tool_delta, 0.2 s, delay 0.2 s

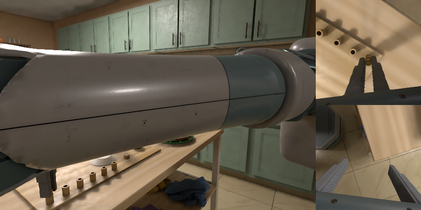R 423 146 1096, -20 97 -11, -46 0 89, 97. L -273 287 433, 0 100 0, 5 0 -100, 15. Base. Camera 1154, 0 17 99, 100 0 0

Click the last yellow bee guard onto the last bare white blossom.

R500500500 L503495465500500500495 B500500500
